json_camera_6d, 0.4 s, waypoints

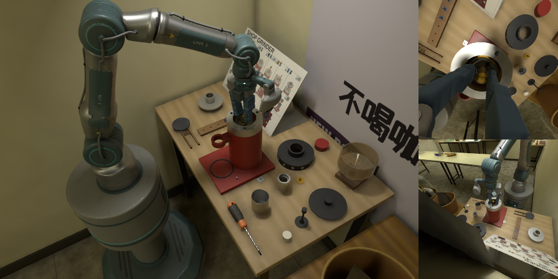R 127 -75 1071, 12 70 71, 68 46 -57, 28. Base. Camera 980, -10 -68 -73
{"arm": {"position": [0.127, -0.075, 1.071], "rotation": [0.720, -0.551, 0.422, 0.684, 0.457, -0.569], "gripper": 0.028}, "base": [0.000, 0.000, 0.000]}

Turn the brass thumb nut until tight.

{"arm": {"position": [0.131, -0.084, 1.079], "rotation": [-0.179, -0.707, 0.684, 0.975, -0.220, 0.028], "gripper": 0.028}, "base": [0.000, 0.001, 0.000]}
